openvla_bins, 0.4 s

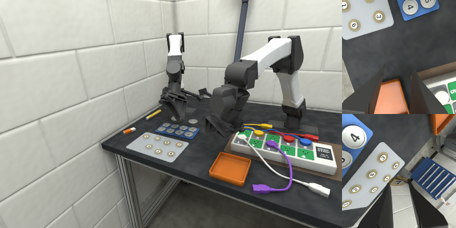R 40 17 803, -10 94 -34, 48 -25 -84, 31. L 153 55 715, -17 77 62, 86 -20 48, 48. Camera 455, -7 -91 -40

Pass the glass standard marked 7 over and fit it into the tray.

154 119 132 116 149 111 102 101 118 154 150 97 107 164
